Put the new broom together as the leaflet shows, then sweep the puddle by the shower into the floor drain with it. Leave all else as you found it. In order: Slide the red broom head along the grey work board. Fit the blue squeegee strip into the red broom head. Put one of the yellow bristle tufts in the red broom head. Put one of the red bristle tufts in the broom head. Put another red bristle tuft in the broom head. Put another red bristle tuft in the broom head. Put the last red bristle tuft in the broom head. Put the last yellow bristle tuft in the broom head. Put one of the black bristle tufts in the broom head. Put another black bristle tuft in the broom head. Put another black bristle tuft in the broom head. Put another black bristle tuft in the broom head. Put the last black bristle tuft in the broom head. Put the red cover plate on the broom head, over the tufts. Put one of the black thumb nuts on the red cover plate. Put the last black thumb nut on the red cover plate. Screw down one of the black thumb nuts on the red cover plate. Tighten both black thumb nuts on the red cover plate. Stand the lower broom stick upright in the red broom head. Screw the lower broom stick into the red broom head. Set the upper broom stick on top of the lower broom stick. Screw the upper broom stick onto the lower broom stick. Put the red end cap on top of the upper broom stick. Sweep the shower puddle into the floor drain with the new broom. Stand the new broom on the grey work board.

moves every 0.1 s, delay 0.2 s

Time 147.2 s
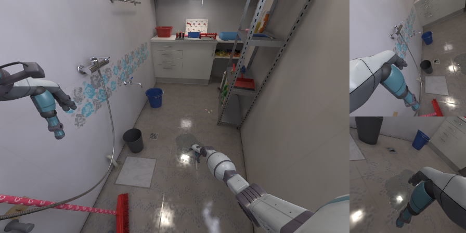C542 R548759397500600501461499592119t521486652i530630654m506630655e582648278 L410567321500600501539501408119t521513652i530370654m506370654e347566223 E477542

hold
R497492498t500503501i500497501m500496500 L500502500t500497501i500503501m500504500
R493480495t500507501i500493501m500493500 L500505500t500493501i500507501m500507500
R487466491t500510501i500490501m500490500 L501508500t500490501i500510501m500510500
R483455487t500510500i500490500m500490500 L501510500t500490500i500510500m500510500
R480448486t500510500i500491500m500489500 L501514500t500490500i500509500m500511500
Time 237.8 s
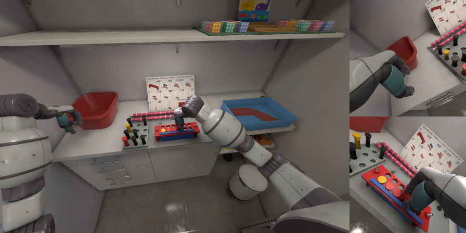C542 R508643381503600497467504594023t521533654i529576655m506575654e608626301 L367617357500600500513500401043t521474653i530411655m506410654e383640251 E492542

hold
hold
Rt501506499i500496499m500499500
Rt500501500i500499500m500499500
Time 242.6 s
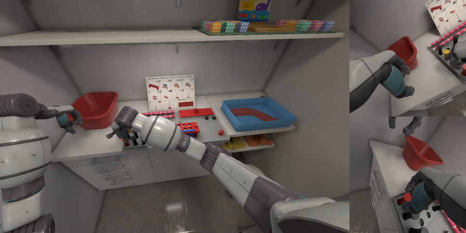C542 R422647361500600500424500565040t521528654i530588655m506588655e547629316 L367617357500600500513500401043t521474653i530411655m506410654e383640251 E492542

Rt500506500i500494500m500496500
Rt500507500i500493500m500494500
Rt500507499i500493499
Rt500506499i500493499m500494499
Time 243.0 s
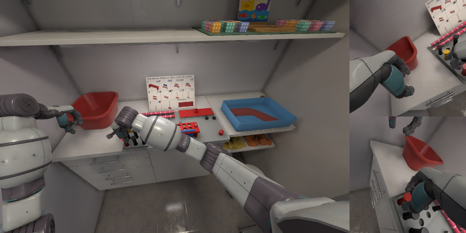C542 R422648361500600500424500565034t521531654i530584655m506586655e547629316 L367617357500600500513500401043t521474653i530411655m506410654e383640251 E492542

Rt500501500i500498500m500494500
Rm500495500
Rm500495500
Rt501505499i500496499m500499499
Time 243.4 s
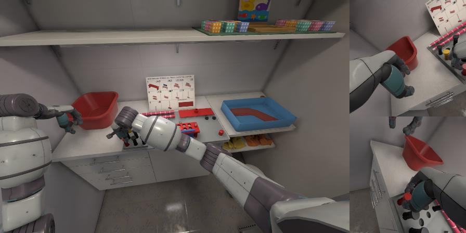C542 R422648361500600500424500565025t521534654i530581655m506579655e547629316 L367617357500600500513500401043t521474653i530411655m506410654e383640251 E492542

Rt501512497i500492498m500499499
Rt501517495i500489497m500497498
Rt501515496i500490497
Rt501511498i500492498
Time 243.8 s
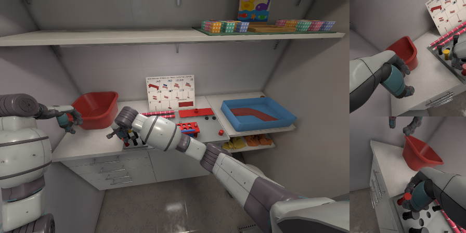C542 R422648361500600500424500565023t521536653i530579655m506578654e547629316 L367617357500600500513500401043t521474653i530411655m506410654e383640251 E492542

Rt501510498
hold
R500493500m500497499
R500482500
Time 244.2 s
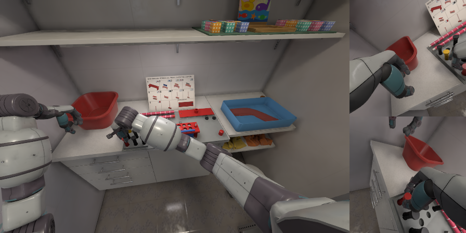C542 R422648361500600500424500565022t521536653i530579655m506578654e547629316 L367617357500600500513500401043t521474653i530411655m506410654e383640251 E492542

R500470500
R500463500
R500455500
R501448500
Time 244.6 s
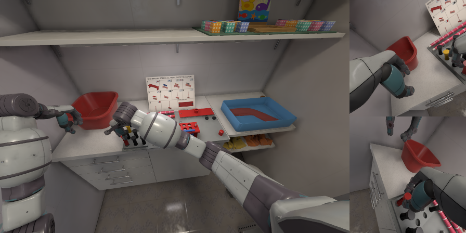C542 R422637361500600500424500565022t521536653i530579655m505578654e546626319 L367617357500600500513500401043t521474653i530411655m506410654e383640251 E492542

R512452503500502500500e501480516
R531468507500505500500
R549485512499508500500t501512497i499491498m501496499e537496505
R557495514499509500500t501514496i499490497e552492507
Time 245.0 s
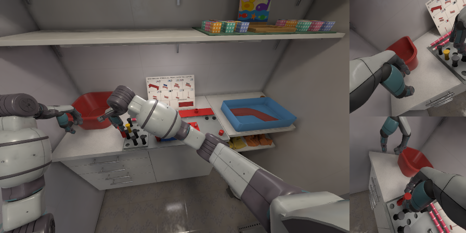C542 R425621361500600501425499566022t521536653i530579655m505578654e544620324 L367617358500600500513500401043t521474653i530411655m506410654e383640252 E492542

R558498514500509500500t501516496i499489497m500495498e556490506
R558500514500509500500m500495498e552495499
R557501513499509500500t502515496
R557499513499509499500
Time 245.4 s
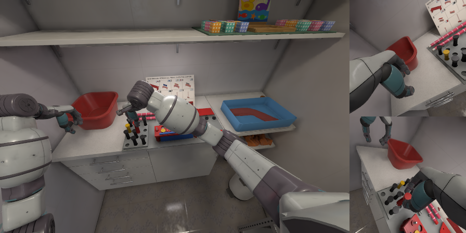C542 R447618366499600501434499575022t521536653i530579655m506578654e562617326 L367617357500600500513500401043t521474653i530411655m506410654e382640251 E492542

R557500513500509499500
R557500513500509499500
R557500513500510499500t502513497i499491497m501496498
R557500513499510499500t502511497i499492497
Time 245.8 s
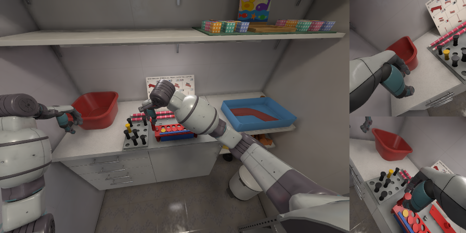C542 R470618372499600501444499583022t521536653i530579655m506578654e581618322 L367617357500600500513500401043t521474653i530411655m506410654e383640251 E492542

R557501513500509500500e544494484
R557501513500509500500i500492498m500497499
R558501513500509499500
R557502513500509499500
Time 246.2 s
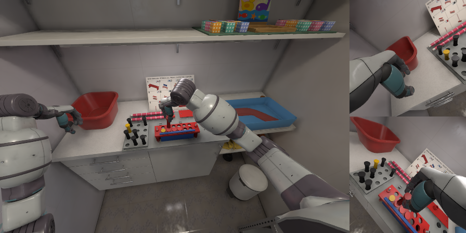C542 R496618377499600500457499590022t521535653i530579655m506578654e603616314 L367617357500600500513500401043t521474653i530411655m506410654e383640251 E492542

R548509512500507499500
R534518508500504500500
R519519504500502500500
R507511502t501511498
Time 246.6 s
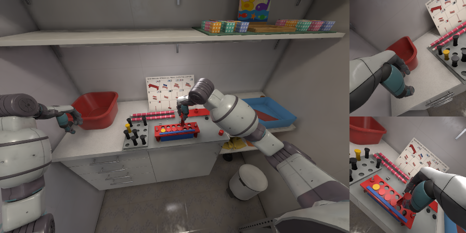C542 R515622382499600500465499594022t521536653i530579655m506578654e617615305 L367617357500600500513500401043t521474653i530411655m506410654e382640251 E492542

R501502501
hold
hold
hold
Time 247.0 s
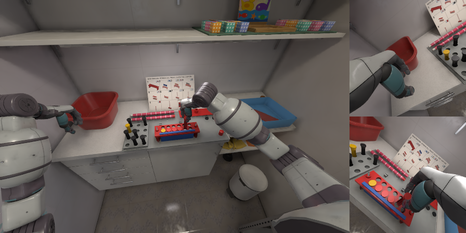C542 R518624382499600501466499594022t521536653i530579655m506578654e619615303 L367617357500600500513500401043t521474653i530411655m506410654e383640251 E492542

hold
R499506498
R499512497
R500517497
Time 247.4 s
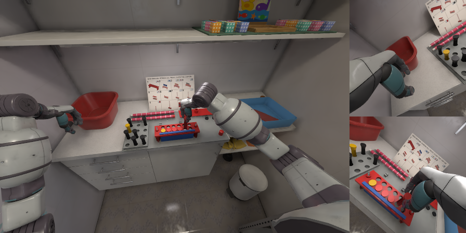C542 R518625382499600501466499594022t521536653i530579655m506578654e618615303 L367617357500600500513500401043t521474653i530411655m506410654e383640251 E492542

R501517499
R500523500500500500500
R500530500
R500532500
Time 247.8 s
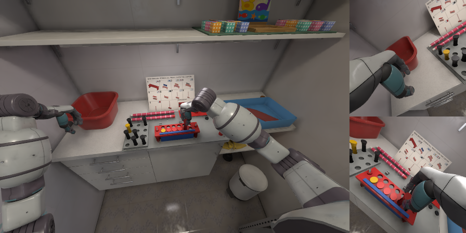C542 R518631381500600501466499594022t521536653i530579655m506578654e619617301 L367617357500600500513500401043t521474653i530411655m506410654e383640251 E492542

R500528500
R500517500
hold
hold
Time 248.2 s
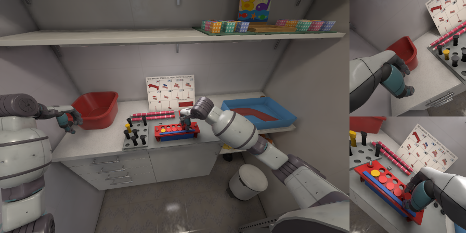C542 R517643381500600500466500594022t521536653i530579655m506578654e619621296 L367617357500600500513500401043t521474653i530411655m506410654e383640251 E492542

hold
Rt500508498i499494498m500498499
Rt500503500i500498500m500499500
Rt500499500i500501500m500501500
